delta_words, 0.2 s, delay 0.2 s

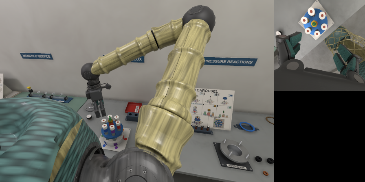R -226 468 555, 0 100 0, 32 0 -95, 100. Base. Camera 789, -2 54 84, 100 4 0

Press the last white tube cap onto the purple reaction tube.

R left 1 near 12 tipaway 0
